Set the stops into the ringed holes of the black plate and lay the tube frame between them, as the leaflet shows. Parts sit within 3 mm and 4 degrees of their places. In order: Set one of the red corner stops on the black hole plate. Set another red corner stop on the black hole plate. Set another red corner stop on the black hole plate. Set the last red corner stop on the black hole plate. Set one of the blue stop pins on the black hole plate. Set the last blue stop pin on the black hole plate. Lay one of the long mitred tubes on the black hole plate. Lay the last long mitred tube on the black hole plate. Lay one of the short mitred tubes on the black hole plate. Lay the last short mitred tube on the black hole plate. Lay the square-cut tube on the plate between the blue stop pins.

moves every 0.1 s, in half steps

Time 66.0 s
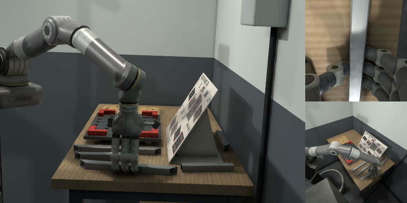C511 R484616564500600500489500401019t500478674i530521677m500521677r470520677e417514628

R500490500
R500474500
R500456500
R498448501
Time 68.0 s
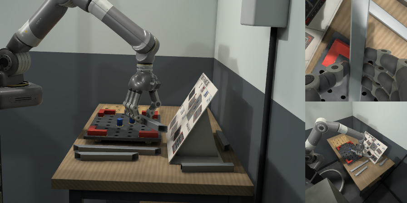C511 R495594638499600499411499454019t500478674i530521677m500521677r470520677e415479672

R515496605501542502500
R515496605500542500500
R515496605500542500500
R515498605501542502500
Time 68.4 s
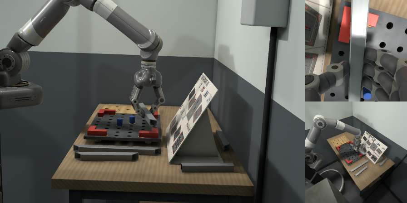C511 R498594662498600500401498485019t500478674i530521677m500521677r470520677e415478685

R514504600501534502500
R513512591500522500500
R508520567500512500500
R505526535
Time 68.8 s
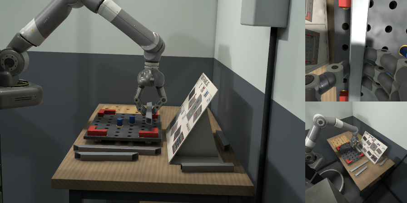C511 R501597679498600500400498500019t500478674i530521677m500521677r470520677e417479695

R502522510
R500510503
hold
hold
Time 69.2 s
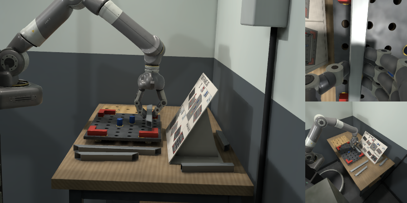C511 R501600680498600500400498500019t500478674i530521677m500521677r470520677e419481695

hold
R499502498500502500500e501498492
R497508500t500524490m500487495
R497514500502502499500
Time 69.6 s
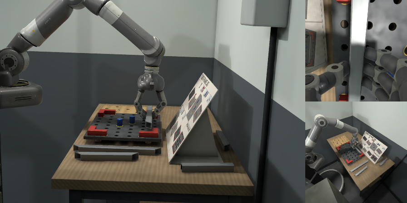C511 R501602680498600500400498501019t500478674i530521677m500521677r470521677e419480694

R500516500
R500516500500500500500
R500518500
R500518500
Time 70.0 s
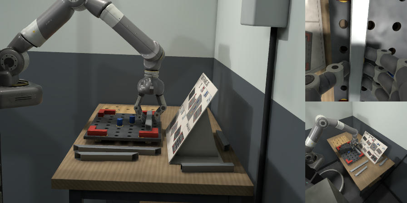C511 R501606680498600500400498501019t500478674i530521677m500521677r470521677e421482694

R502514499
R502508499
R502504499
hold
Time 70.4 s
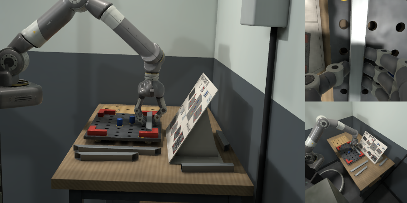C511 R501608680498600501400498501019t500478675i530521677m500521677r470521677e422483694

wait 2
Rt500512496i500493498m500493498r500493498
Rt500501500i500499500m500499500r500499500
R500498500t500499500i500502500m500502500r500501500
R500494500t500498500i500503500m500503500r500503500
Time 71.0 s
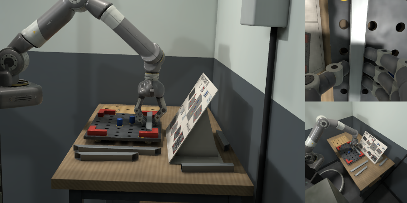C511 R501608680498600501400498501022t500477675i530522678m500522678r470522678e422483694

R500482500t500497500i500504500m500504500r500504500
R499466498t500501500i500499500m500499500r500499500
R497452495t500495500i500505500m500504500r500504500
R494448485500498500500t500495500m500504500r500505500
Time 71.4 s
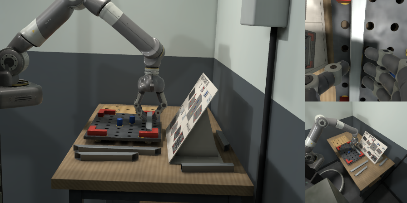C511 R501601679498600501400498501026t500475675i530524678m500524677r470524678e419480694

R483456458500488500500t500494500i500505500m500505500
R472468429500474500500
R465482412500456500500
R463494406500440500500i500501500e477486443
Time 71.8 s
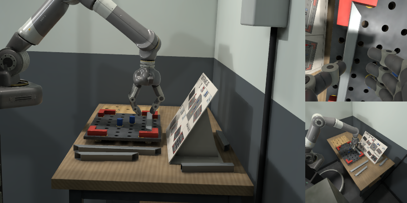C511 R495594666499600500402499481036t500469675i530529678m500529677r470529678e413476688

R462500404500434500500t500499500e479490439
R462500404500432500500
R462498404500432500500
R462500404500432500500
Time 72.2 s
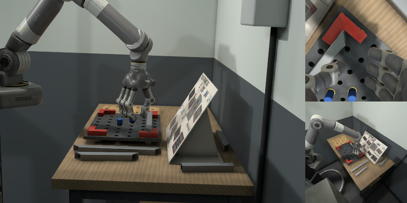C511 R487594644499600500424499435037t500469675i530530678m500529677r470529678e409474675

R462500404500432500500
R462500404500432500500
R462500404500432500500
R463506406502434499500e480508441
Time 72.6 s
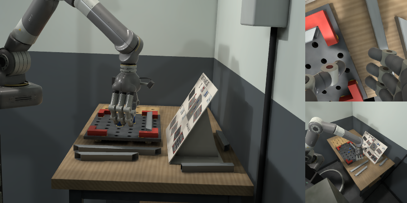C511 R479594623500600499467499406037t500469675i530530678m500529677r470529678e405474664

R466520414502446499500e487514440
R472534429500458500500e496520449
R485538457500476500500
R495532482
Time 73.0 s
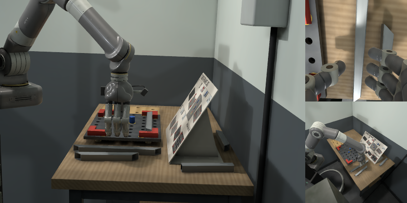C511 R473600608500600501499501400037t500469675i530530678m500529677r470529678e403478653

R498518497
R498506501497500500500
hold
R500498500
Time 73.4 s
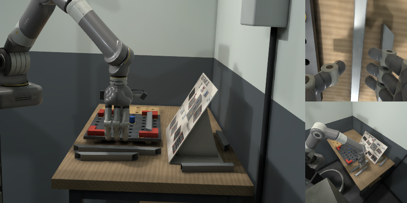C511 R473603607500600500500500400037t500469675i530530678m500529677r470529678e404478652

R500502500
R500516500
R498534501
R497546500
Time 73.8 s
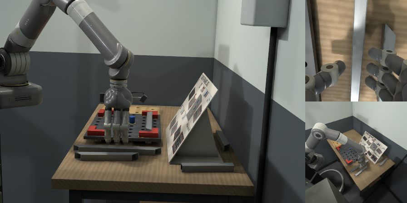C511 R473606607500600500500500400037t500469675i530530678m500529677r470529678e405480652

R497550500t500503500i500496500m500497500r500497500
R498540501t500505499i500497500m500498500r500498500
R500528500t500502500
R500512500t500509500i500495500m500491500r500491500
